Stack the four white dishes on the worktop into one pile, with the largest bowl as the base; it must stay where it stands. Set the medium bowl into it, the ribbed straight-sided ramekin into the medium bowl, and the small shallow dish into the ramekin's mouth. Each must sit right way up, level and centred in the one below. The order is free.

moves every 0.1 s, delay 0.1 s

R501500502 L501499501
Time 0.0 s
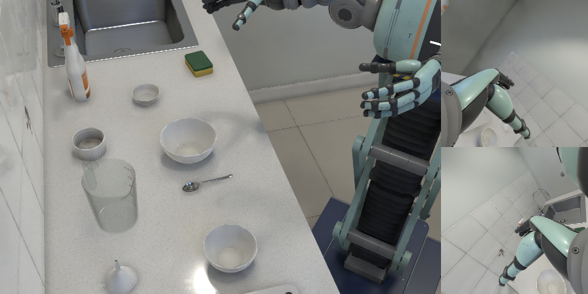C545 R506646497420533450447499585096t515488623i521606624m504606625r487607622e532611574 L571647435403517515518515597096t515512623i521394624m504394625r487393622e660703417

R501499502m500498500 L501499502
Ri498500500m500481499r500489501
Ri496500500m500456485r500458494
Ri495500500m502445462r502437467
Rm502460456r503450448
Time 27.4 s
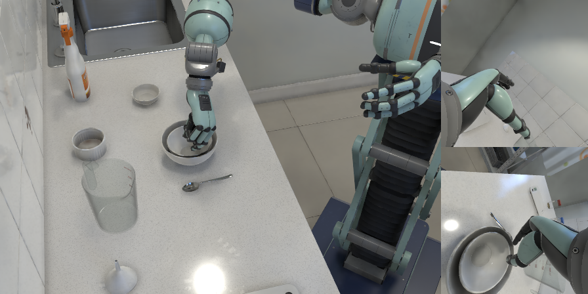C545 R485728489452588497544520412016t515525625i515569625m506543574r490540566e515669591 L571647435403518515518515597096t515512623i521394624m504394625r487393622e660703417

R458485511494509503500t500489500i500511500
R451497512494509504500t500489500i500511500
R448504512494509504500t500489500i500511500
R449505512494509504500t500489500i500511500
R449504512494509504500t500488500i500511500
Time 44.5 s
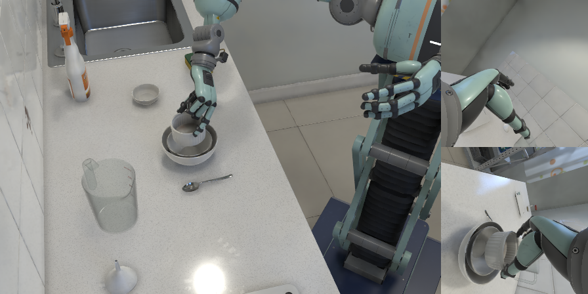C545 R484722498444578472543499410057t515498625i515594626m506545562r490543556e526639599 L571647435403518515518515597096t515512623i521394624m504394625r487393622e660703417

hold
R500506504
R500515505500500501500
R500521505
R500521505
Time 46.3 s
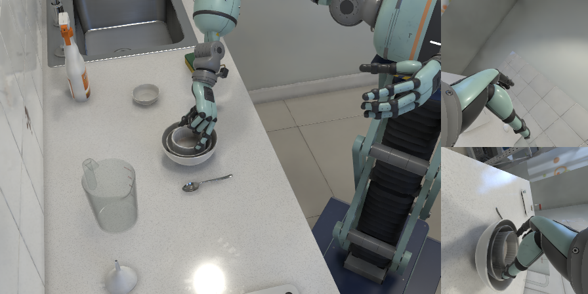C545 R484734498443577472543500410060t514495625i515596625m506545562r490543556e522645596 L571647435403518515518515597096t515512623i521394624m504394625r487393622e660703417

Rt500500501i500500501
Rt500498500i500502501
Rt500494499i500507499m500499503r500499503
Rt501494498m500498507r500498506
Rt501496499i500504499m500498508r500497507
Rt501499500m500499507r500499505
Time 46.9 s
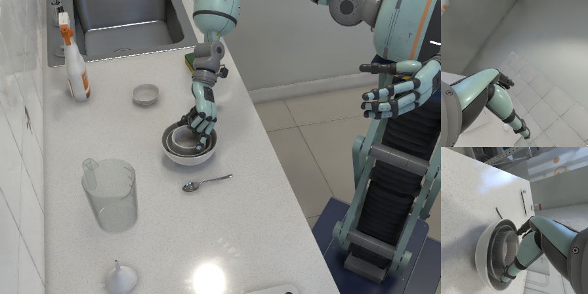C545 R484734498443577472543500410068t514490624i515602625m506543567r490541560e522645596 L571647435403518515518515597096t515512623i521394624m504394625r487393622e660703417

Rm500501505r500500504
Rm500501503
Rr500500502
Rm500500501
R499498505t500499500i500501500
R499489505
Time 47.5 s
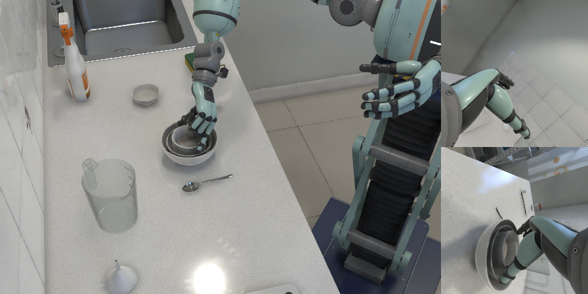C545 R484735498443577472543500410069t515490624i515603624m506544574r490540566e522645596 L571647435403518515518515597096t515512623i521394624m504394625r487393622e660703417

R498478507500502500500
R493472517500507500500
R486473528500512500500
R479483538499515499500
R474496545499515499500
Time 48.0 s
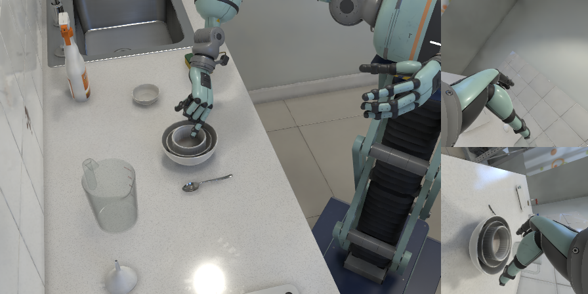C545 R481724504441578478534500406070t515489623i515603625m506544574r490540566e528636599 L571647435403518515518515597096t515512623i521394624m504394625r487393622e660703417

R472503548500515500500
R471504548501516500500
R472503547501516500500
R474503546501515500500
R474506546500516500500
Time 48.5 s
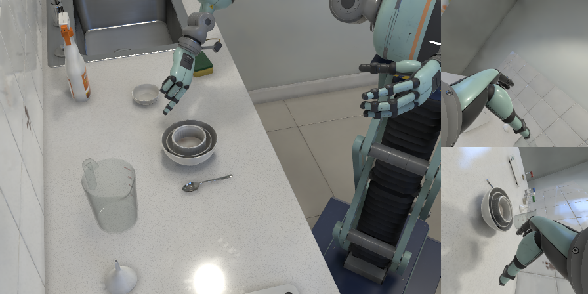C545 R466725528438578495506499400069t515489623i515603625m506544574r490540566e535636607 L571647435403518515518515597096t515512623i521394624m504394625r487393622e660703417

R473511547500516500500e490499489
R474516545500515500500e486501486
R477519540501514500500e483505485
R482517531501512500500e483506485
R488512522501508500500e484504484
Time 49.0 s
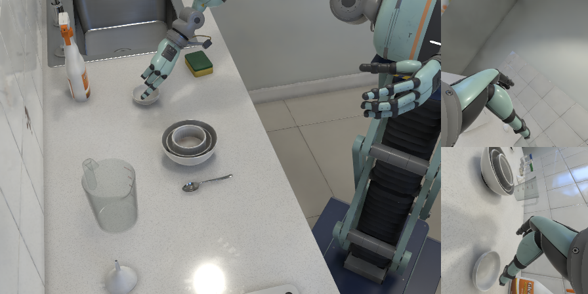C545 R453732551440579513477498403069t515489623i515603625m506544574r490540566e535638608 L571647435403518515518515597096t515512623i521394624m504394625r487393622e661703417

R495507513500504500500e486501485
Re489499487
hold
hold
R498505507
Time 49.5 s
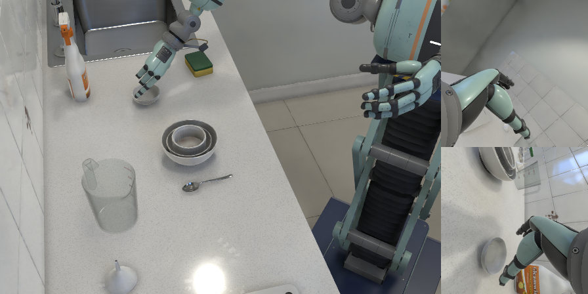C545 R450736556441579517470499405069t515489623i515603625m506544574r490540566e533639607 L571647435403518515518515597096t515512623i521394624m504394625r487393622e660703417

R497513510
R497518510
R497520510501500500500
R498516507
R499511505
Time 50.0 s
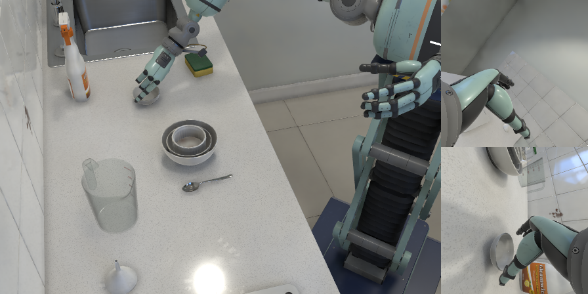C545 R449743559441579518470499405069t515489623i515603625m506544574r490540566e531646608 L571647435403518515518515597096t515512623i521394624m504394625r487393622e660703417

R500505504
hold
hold
hold
R500499503
hold
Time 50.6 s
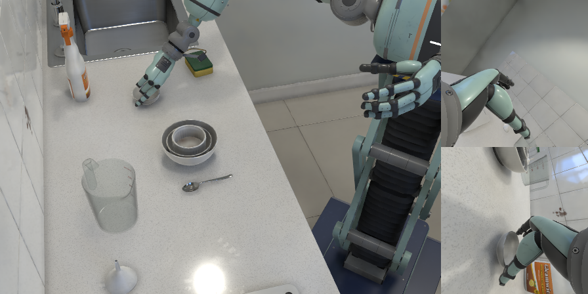C545 R448746560441579518470500405069t515489623i515603625m506544574r490540566e530648608 L571647435403518515518515597096t515512623i521394624m504394625r487393622e660703417

Rt500505501i500497501
Rt500508501i500493501
Rt500511501i500490501
Rt500511501i500490500
Rt500501501i500499500
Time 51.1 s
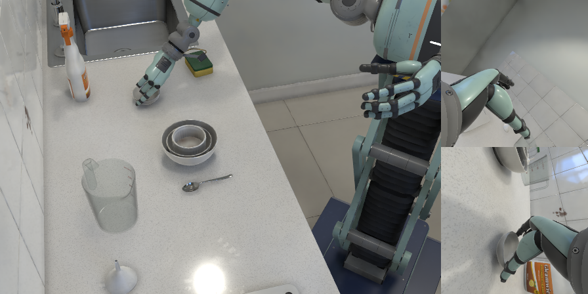C545 R448746560441579518470500405059t515495624i515596626m506544574r490540566e530648608 L571647435403518515518515597096t515512623i521394624m504394625r487393622e660703417

Rt501508502i500490502m500500498r500500498
Rt500516502i501480502m500500497r500500497
Rt500520502i501478501m500500497
Rt500522501i501479500m500500497r500500497
Rm500500497r500500497
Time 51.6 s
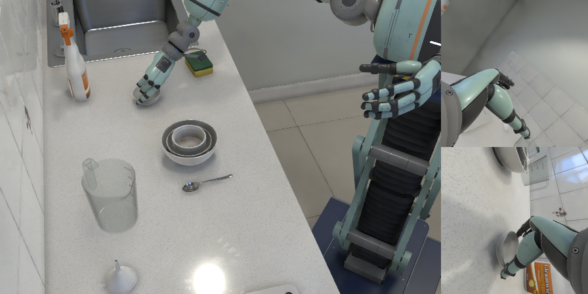C545 R448746560441579518470499405055t515498626i515592626m506544571r490541563e530648608 L571647435403518515518515597096t515512623i521394624m504394625r487393622e660703417

Rm500500497
Rm500500497r500500497
hold
Rm500500497r500501497
hold
Rm500500497r500501498
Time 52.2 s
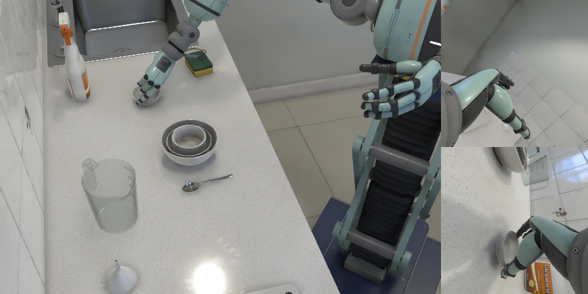C545 R448746560441579518470500405054t515499625i515592626m506544566r490541558e530648608 L571647435403518515518515597096t515512623i521394624m504394625r487393622e660703417

hold
hold
Rm500501499r499501499
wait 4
R499500504
hold
hold
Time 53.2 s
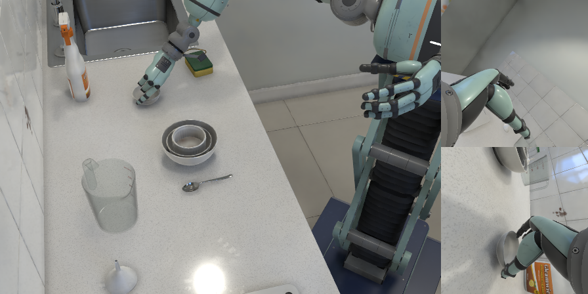C545 R448746560441579518470499405055t515498625i515592626m506545563r489543556e530648608 L571647435403518515518515597096t515512623i521394624m504394625r487393622e660703417

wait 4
Rt501528501i502472499
Rt500530501i502470499
Rt501531500i503469498
Ri502469498
hold
hold
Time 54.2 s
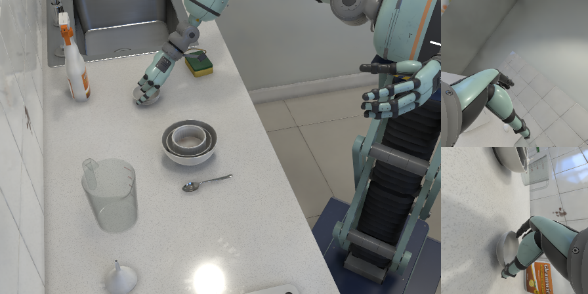C545 R448746560441579518470499405054t514499625i515591626m506545563r489543556e530648608 L571647435403518515518515597096t515512623i521394624m504394625r487393622e660703417

R500492504500498500500
R501483503500495500500
R501473500500493500500
R504465497499491500500
R508461490499489500500
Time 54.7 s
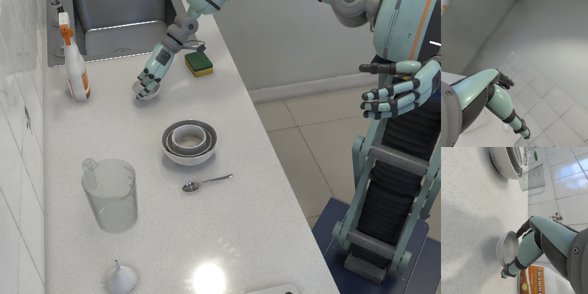C545 R449738559440579514477500403054t514499625i515591626m506545563r489543556e535648612 L571647435403518515518515597096t515512623i521394624m504394625r487393622e660703417

R512460483500488500500
R517468475500488500500
R521477468500488500500
R523487463500487500500
R524494462499487500500
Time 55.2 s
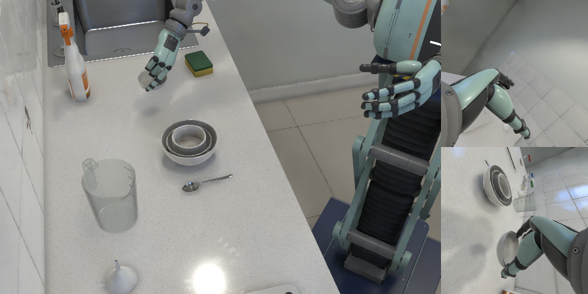C545 R459722542439579499501500400054t514499625i515591626m506545563r489543556e542646617 L571647435403518515518515597096t515512623i521394624m504394625r487393622e660703417

R525499462499487500500e479502483
R525500462500488500500e477503481
R525500462500488500500e475503478
R525500462499487500500
R524500462499487500500
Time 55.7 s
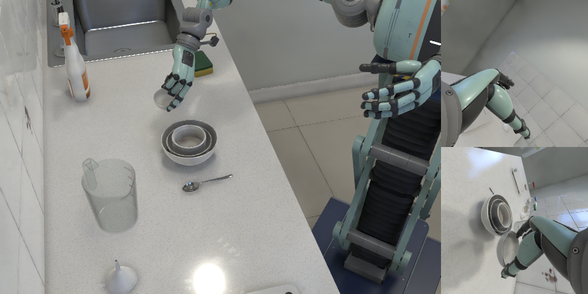C545 R471722521440579486522500402054t514499625i515591626m506545563r489543556e537646613 L571647435403518515518515597096t515512623i521394624m504394625r487393622e660703417

R524499463500488500500
R522500468500489500500
R519499472499491500500
R513499479499493500500
R509499487500495500500
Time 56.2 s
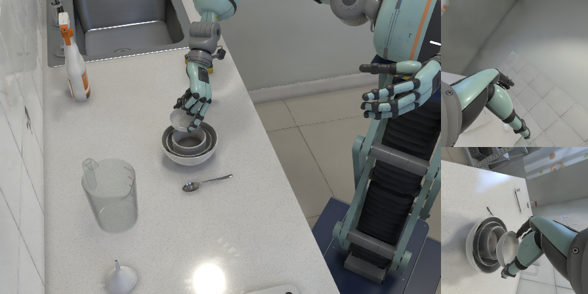C545 R483722500445579474542499409054t514499625i515591626m506545563r489543556e527648605 L571647435403518515518515597096t515512623i521394624m504394625r487393622e660703417

R505499495500497500500
hold
hold
hold
hold
R499507503
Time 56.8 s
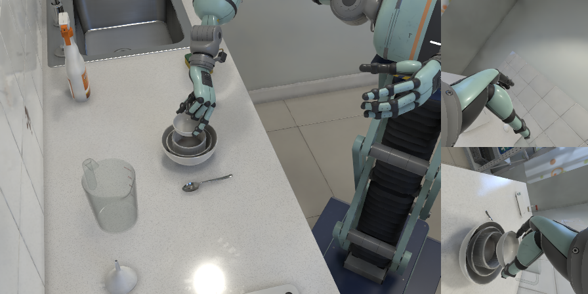C545 R484723498445579473544499410054t514499625i515591626m506545563r489543556e526649604 L571647435403518515518515597096t515512623i521394624m504394625r487393622e660703417

R499515503
R499515503
R499510503
R500507503
R500506503
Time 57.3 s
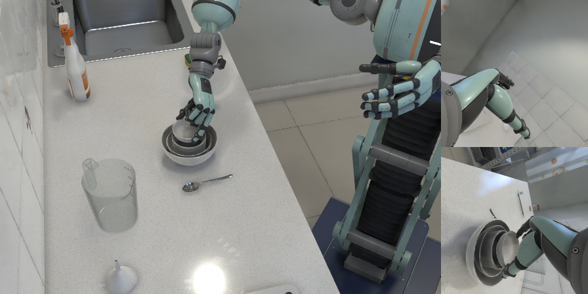C545 R483729498445579473544499410054t514499625i515591626m506545563r489543556e524651602 L571647435403518515518515597096t515512623i521394624m504394625r487393622e660703417

hold
hold
hold
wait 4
R500499503t501515501i501484500
Rt500501500i500499500
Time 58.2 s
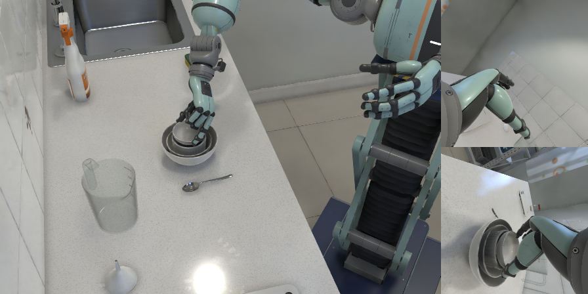C545 R483730499445579473544499410054t514499625i515591626m506545563r489543556e524651602 L571647435403518515518515597096t515512623i521394624m504394625r487393622e660703417

Rt500500501i500501500
Rt500500501
Ri500500501
Rt500501500i500500501
Rt500498499i500503500
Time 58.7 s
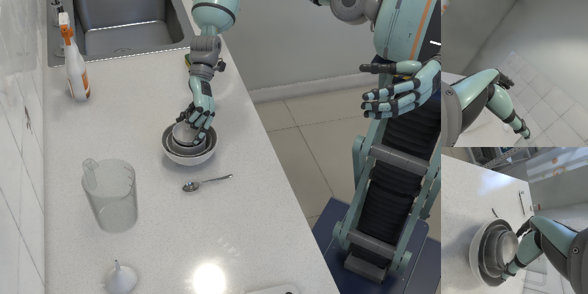C545 R483730499445579473544499410059t514496625i515594626m506545563r489543556e524651602 L571647435403518515518515597096t515512623i521394624m504394625r487393622e660703417

Rt500497499
hold
Rt500498500i500504499m500499505r500498504
Rt500498500i500505499m500499506r501497506
Rm500500506r501497507
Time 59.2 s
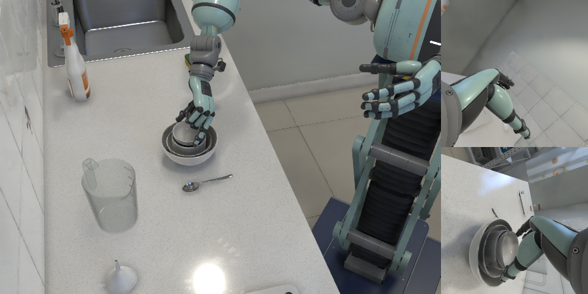C545 R483730499445579473544499410063t514493624i515597626m506544564r489542556e524651602 L571647435403518515518515597096t515512623i521394624m504394625r487393622e660703417

Rt501499500i500502500m500500506r500499506
Ri500501500m500500505r500501504
Rm500500504
Rr500500501
Rr500500501
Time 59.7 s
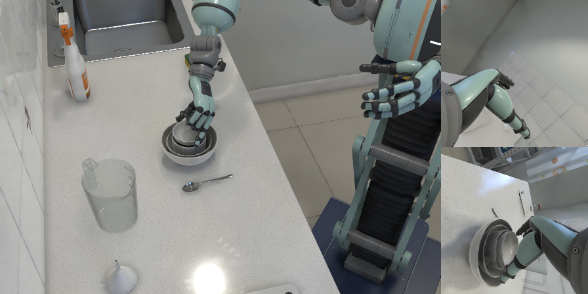C545 R483730499445579473544499410067t515491624i515602625m506544574r490540565e524651602 L571647435403518515518515597096t515512623i521394624m504394625r487393622e660703417

hold
hold
R500489503t500497499i500502499
R501478503i500503499
R504465505t500497499
R510457508e507494506
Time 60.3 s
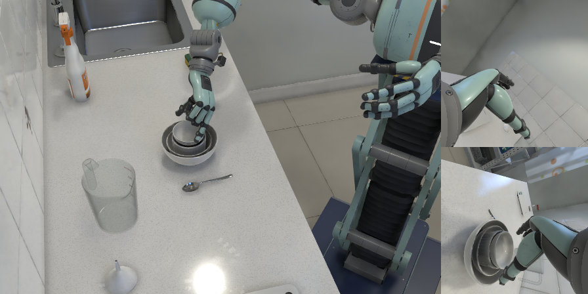C545 R484724499445579473544499410070t515489623i515605624m506544574r490540566e526650603 L571647435403518515518515597096t515512623i521394624m504394625r487393622e660703417

R521458513
R530465518
R536473521
R537480522
R530486518
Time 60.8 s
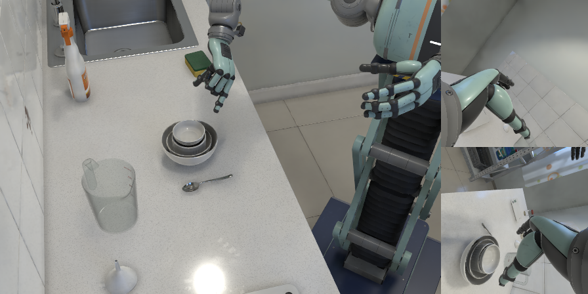C545 R498706506445579473544499410072t515488623i515605624m506544574r490540566e539638612 L571647435403518515518515597096t515512623i521394624m504394625r487393622e660703417

R521490514
R510495508
hold
R499499503
hold
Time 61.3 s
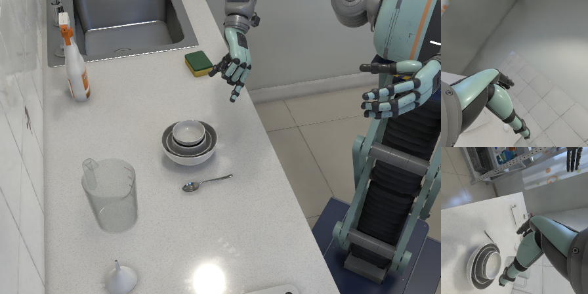C545 R506703510445579473544499410072t515488623i515605624m506544574r490540566e549634617 L571647435403518515518515597096t515512623i521394624m504394625r487393622e660703417

hold
hold
hold
hold
hold
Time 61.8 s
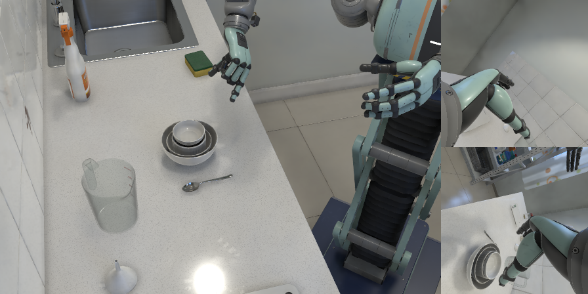C545 R506703510445579473544499410072t515488623i515605624m506544574r490540566e549634617 L571647435403518515518515597096t515512623i521394624m504394625r487393622e660703417

hold
hold
hold
R500499504
hold
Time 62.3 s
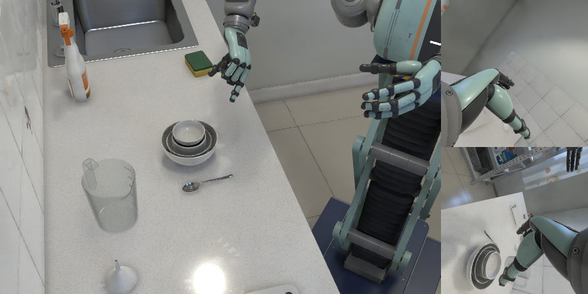C545 R506703510445579473544499410072t515488623i515605624m506544574r490540566e549634617 L571647435403518515518515597096t515512623i521394624m504394625r487393622e660703417

done
